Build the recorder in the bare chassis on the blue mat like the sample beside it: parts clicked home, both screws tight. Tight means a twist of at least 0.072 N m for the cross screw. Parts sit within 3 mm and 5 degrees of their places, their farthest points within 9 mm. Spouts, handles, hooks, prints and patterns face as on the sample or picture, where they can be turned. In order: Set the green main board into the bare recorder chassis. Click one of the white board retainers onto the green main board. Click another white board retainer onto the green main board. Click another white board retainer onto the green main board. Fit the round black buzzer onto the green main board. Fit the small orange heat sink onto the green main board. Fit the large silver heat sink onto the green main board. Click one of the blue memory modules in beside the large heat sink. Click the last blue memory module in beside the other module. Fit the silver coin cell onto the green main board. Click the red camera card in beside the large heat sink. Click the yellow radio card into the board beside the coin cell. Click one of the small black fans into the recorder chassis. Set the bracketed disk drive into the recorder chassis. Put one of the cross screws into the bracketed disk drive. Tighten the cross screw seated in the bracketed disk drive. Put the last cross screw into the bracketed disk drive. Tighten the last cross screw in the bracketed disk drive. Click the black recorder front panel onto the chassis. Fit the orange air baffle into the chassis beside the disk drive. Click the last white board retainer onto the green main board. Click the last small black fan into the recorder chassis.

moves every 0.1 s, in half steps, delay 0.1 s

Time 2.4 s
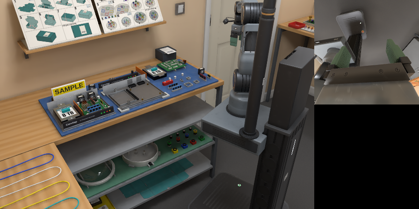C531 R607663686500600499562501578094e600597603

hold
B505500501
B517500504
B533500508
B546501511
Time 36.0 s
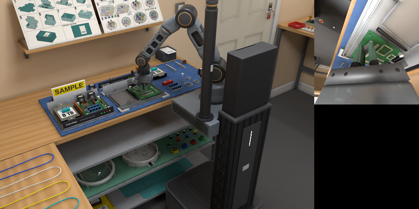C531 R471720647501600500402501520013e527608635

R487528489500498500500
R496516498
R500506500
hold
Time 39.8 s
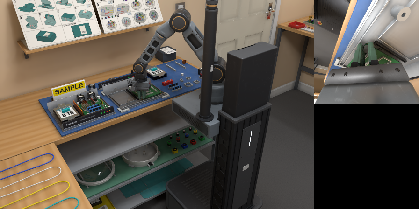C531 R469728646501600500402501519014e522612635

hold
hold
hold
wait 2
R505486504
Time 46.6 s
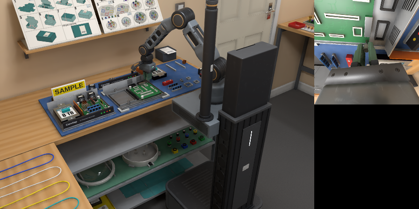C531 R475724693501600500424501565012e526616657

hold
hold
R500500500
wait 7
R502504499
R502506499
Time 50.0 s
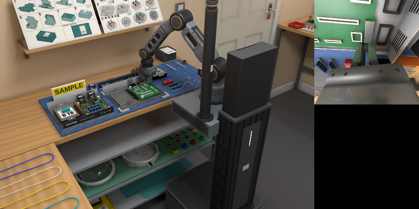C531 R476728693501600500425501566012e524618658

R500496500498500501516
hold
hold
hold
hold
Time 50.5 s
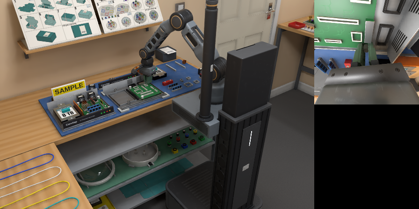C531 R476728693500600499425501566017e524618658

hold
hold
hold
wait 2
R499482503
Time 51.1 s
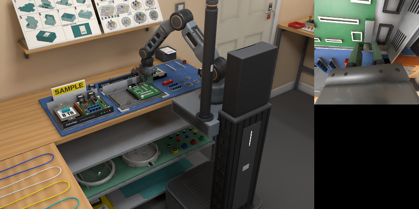C531 R476728693500600499425501566028e524618658

R495462508500498500495
R487454522502488499500
R476460538502474499500
R465478554502462499500
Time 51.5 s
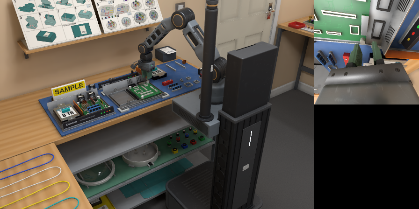C531 R473719698501600500418501558023e526617658

R458492566503454498500
R456498569503452498500
R454500570504450500500
R455502572507450503500
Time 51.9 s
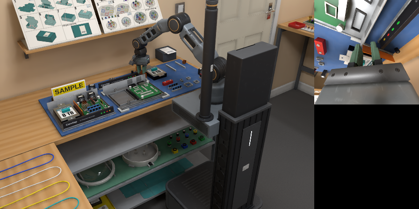C531 R463718713501600502403501525023e520627665

R452504571509450504500
R452504571511452503500
R456506569511454503500
R465506554507462503500
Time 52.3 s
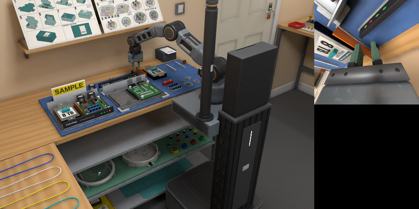C531 R453719728498600508401499488023e515640672

R475504536503474501500
R480500529505480501500
R482502528508480502500
R486508520499486498500
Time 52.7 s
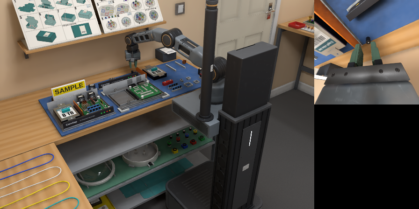C531 R448720735495599511405498470023e512650675

R491514512489494493500
R497512507491498494500
R501506502496500498500
hold
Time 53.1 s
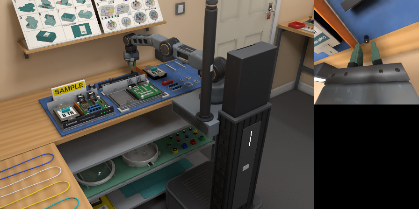C531 R447722737499600505405500467023e510664678

hold
hold
hold
hold
hold
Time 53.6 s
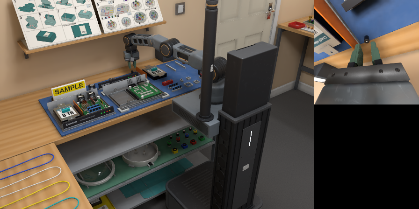C531 R447722737499600505405500468023e510664678

hold
R501494495507500503500
R503488489511500507500
R505494485
R504514488500500500500
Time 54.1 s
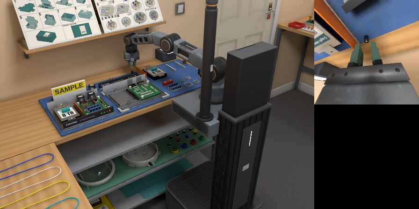C531 R447720735495599510405499468023e512652675

R501526495493500497500
R501526497492500495500
R500526500495500496500
R500528500496500498500
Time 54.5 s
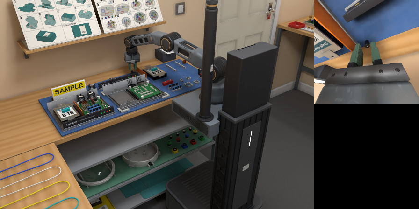C531 R448725734498600507405500468023e511657676

R500524500
R500520500
R500512500
hold
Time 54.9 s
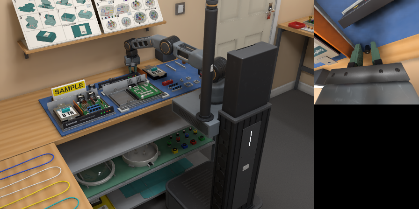C531 R448730734498600505405500468023e510660677

hold
R500500500500500500484
hold
hold
hold
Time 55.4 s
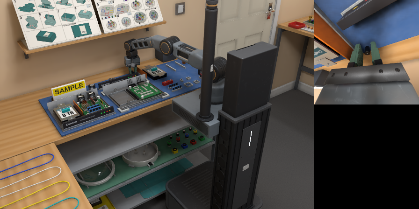C531 R448731734498600505405500468017e510661677

hold
hold
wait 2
R502484496
R505466490
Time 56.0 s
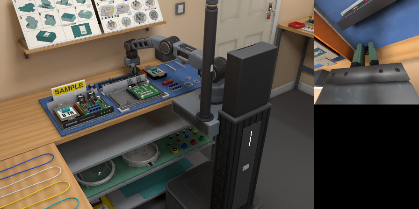C531 R448730734498600505405500468013e510659677

R515454467500494500500
R528452443500490500500
R537456426500490500500
R543468417500488500500
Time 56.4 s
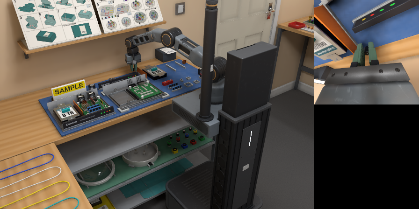C531 R452721725498600506407500463013e515637670

R545480412499486498500
R543486410499486498500
R545492412499488498500
R546498411497488499500
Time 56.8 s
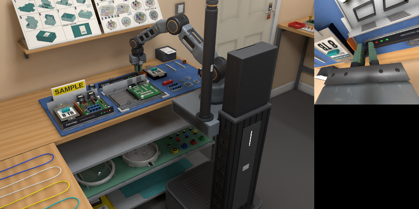C531 R462716706497600506411500454013e522620659

R546504411497488499500
R543510413499488498500
R534522430499490498500
R524532450499492498500
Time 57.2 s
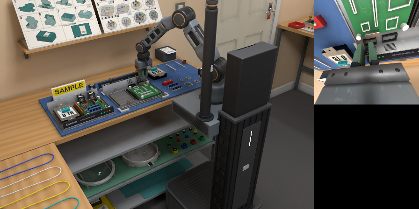C531 R471717687497600505415500447013e528612650

R512534474
R505528490
R502516499
R500506500
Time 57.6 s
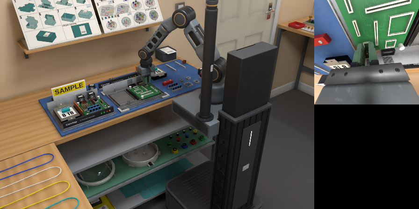C531 R474724682497600505417500444013e526613650

hold
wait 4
R500502500
R500504500
R500506500
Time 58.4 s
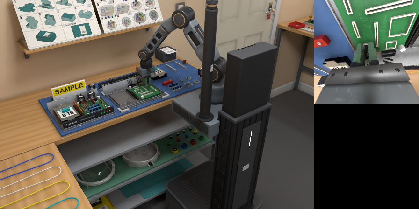C531 R474724682497600505417500444013e526613650

R500506500
R500508500501498502500
R500508500
R500504500500500500500
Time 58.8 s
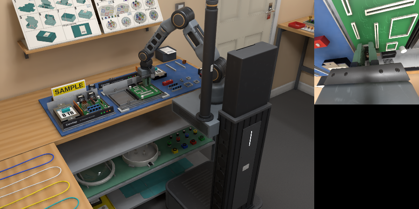C531 R474726682497600505417500444013e526614651

hold
hold
R500508500
R500516500
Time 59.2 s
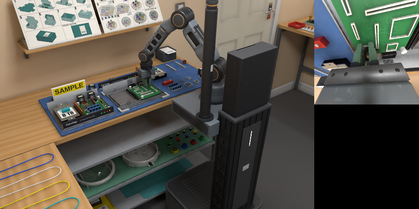C531 R474726682497600505417500444013e525614651

R500522500
R500528500
hold
hold
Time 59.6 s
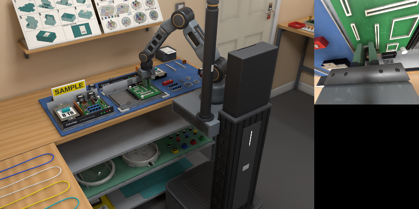C531 R474726682496600506417500444014e525614651

R500518500
R500508500
R500502500
R500498500
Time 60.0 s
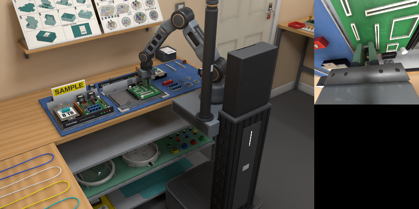C531 R474726682497600505417500444013e525614651

hold
hold
R500498500
hold
R500496500
hold
hold
R500500500
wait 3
R502500499500500500516
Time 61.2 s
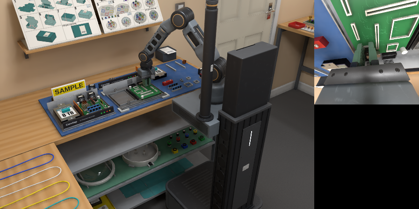C531 R474726682497600505417500444014e525614651

hold
hold
hold
hold
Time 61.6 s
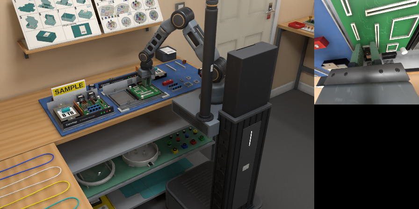C531 R474726682497600505417500444030e525614651

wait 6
R500502500
hold
hold
hold
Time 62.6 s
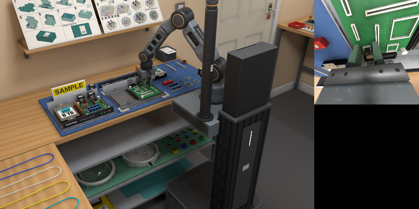C531 R474727682497600505417500444030e525614651

R503482505500500500506
R508466514500502500500
R525472536500512500500
R542488561499522498500
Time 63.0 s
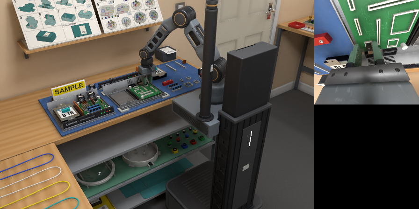C531 R476722686497600505415500447030e529612651

R552496578497526499500
R558500584497526499500
R559500586497528499500
R559500586500528500500
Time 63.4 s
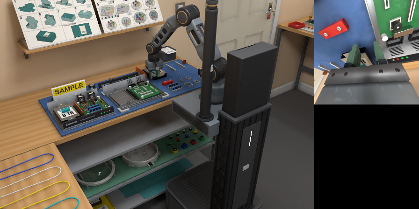C531 R488721704498600503406500465036e534613659

R559502586500528500500
R559502586499528498500
R559500586499528498500
R558500584500526500500
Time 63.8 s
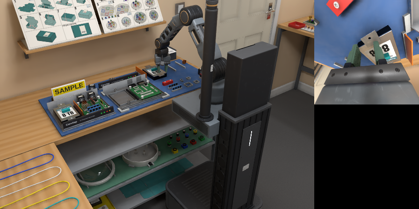C531 R501722723499600502401500486036e538616669

R559500586500526500500
R559500586499528498500
R558500587497528499500
R559500586498528501500
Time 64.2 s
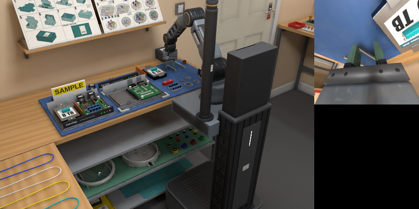C531 R514722742500600501400500507036e543622679

R558500584500528500500
R558500584500528500500
R558500584500526500500
R558500584499526498500
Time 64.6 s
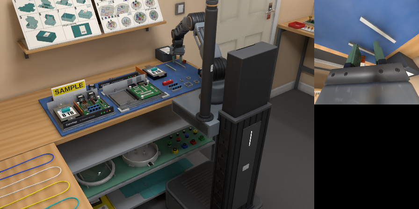C531 R527722760500600500404500528036e549632689

R551500576499526498500
R545502566500522500500
R534500547500516500500
R520500530500510500500
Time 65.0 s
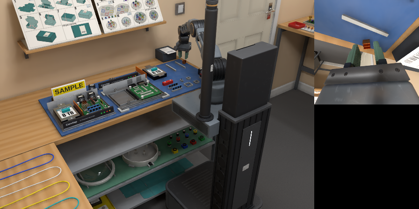C531 R536722775500600499410501543036e553644697

R508500514
hold
hold
hold
hold
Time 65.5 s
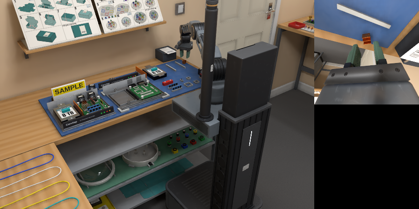C531 R537722776500600499411501545036e554647698

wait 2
R496510498
R494522494500502500500
R496530493
R498530497
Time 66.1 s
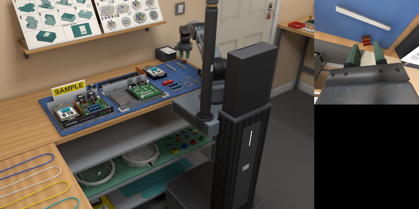C531 R537725776500600499411501545036e553647698

R499526498
R499520498
R500512500
hold
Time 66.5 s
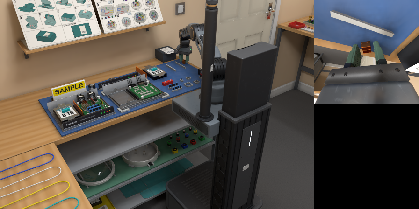C531 R536730775500600499411501545036e553649698

hold
R500498500500500500474
hold
hold
hold
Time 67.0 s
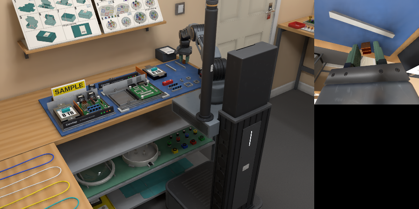C531 R536730775500600499411501545029e553649698

hold
hold
hold
hold
R497482495
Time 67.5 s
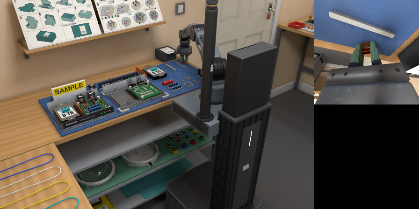C531 R536730775500600499411501545021e553649698

R489466486500502500500
R466466460500506500500
R446478435500510500500
R435484420500512500500
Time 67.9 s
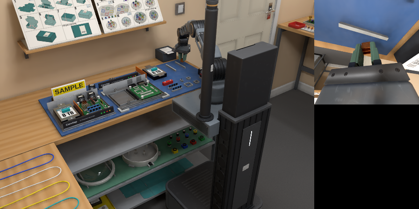C531 R530724767500600499413500549021e550638693

R432488415500512500500
R430492416500512500500
R430492416498512501500
R431490418498512501500
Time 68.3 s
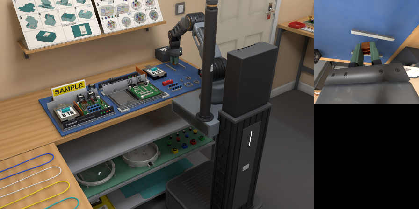C531 R515722749500600500418500557021e543627683

R433490417498514501500
R433492417500512500500
R430494416500512500500
R431494418498512501500
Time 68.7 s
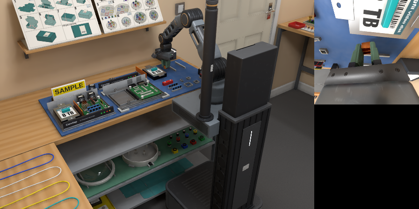C531 R500720730500600500424500565021e537620673

R433494417498512501500
R432494415498512501500
R430496416500512500500
R430496416500512500500
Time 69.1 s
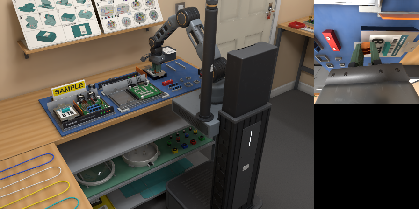C531 R485719712500600500430500572021e532616664

R433494417498512501500
R433494417498512501500
R431496418498512501500
R431494418500512500500
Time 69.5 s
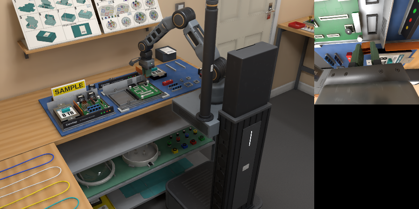C531 R470718693500600500437500578021e525616655

R435496420500512500500
R448508434498510501500
R461522451498508501500
R477528474
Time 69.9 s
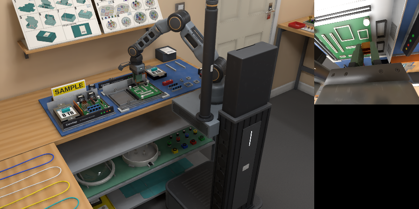C531 R459720678501600500444500583021e519618649

R492526491
R499516498
R500506500
hold
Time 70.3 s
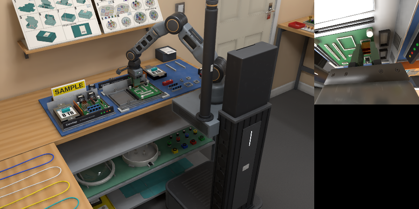C531 R458724677500600500444500583021e517620649

hold
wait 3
R503502501502500499500
R503504501
R502506499
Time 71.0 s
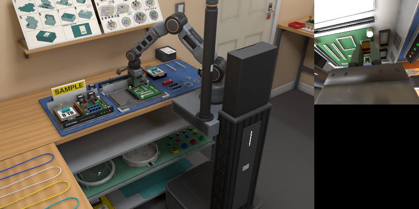C531 R458724677501600500444500583021e517620649

R500506500
R500506500
R500506500
hold
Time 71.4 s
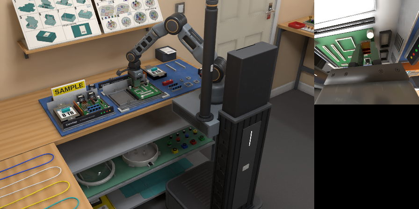C531 R458726677501600500444500583021e517620650

hold
hold
R501506502
R501512502
R500514500
